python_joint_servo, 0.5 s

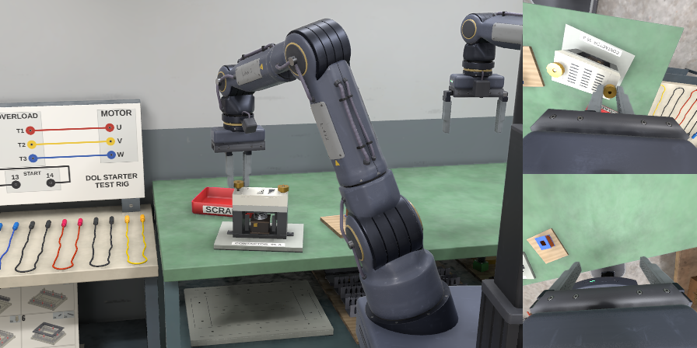R joints -40 25 -15 74 -12 91 27, 450 -76 238, 0 0 -100, 0 -100 0, 110. L joints 12 7 -19 90 -15 73 164, 369 463 135, 0 0 -100, -20 98 0, 23. Torso joints 437. Base. Camera -1059 454 577, 96 -3 -29, -3 -100 0
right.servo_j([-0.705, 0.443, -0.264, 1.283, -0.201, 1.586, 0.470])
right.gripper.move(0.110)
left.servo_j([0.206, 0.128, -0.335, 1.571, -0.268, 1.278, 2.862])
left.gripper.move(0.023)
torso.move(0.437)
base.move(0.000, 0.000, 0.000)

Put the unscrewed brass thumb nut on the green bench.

left.servo_j([0.225, 0.123, -0.297, 1.445, -0.273, 1.402, 2.319])
left.gripper.move(0.000)
